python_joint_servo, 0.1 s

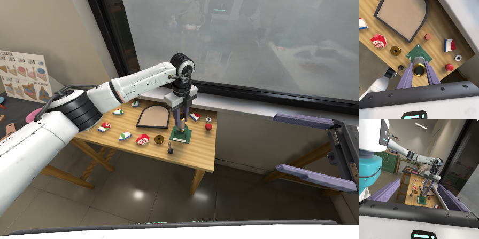R joints -24 31 48 123 -50 89 -70, 299 -263 1065, 34 94 -7, 93 -33 19, 128. L joints 78 3 -77 68 -106 97 102, 511 -18 898, 0 0 -100, 64 -77 0, 36. Torso joints 360. Base. Camera 148 -2 1326, 66 -2 -75, -2 -100 0
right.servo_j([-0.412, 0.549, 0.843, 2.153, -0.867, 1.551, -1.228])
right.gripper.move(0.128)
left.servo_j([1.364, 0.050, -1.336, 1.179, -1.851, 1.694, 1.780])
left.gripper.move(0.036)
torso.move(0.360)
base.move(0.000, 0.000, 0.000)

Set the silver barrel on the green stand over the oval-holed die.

left.servo_j([1.354, 0.050, -1.342, 1.176, -1.857, 1.682, 1.777])
left.gripper.move(0.026)
